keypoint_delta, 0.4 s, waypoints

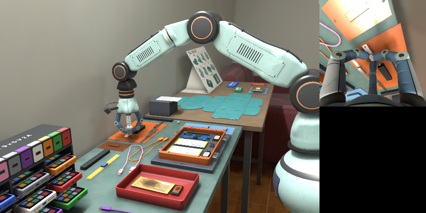R -132 423 1150, 2 100 -1, -15 1 99, 14, tips 0 -18 132, 9 5 132, -15 9 132. Base. Camera 445, -1 26 96, 100 3 0

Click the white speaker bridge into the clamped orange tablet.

R501475499498500515502500487t500503499i497499498m505497497 B500500500
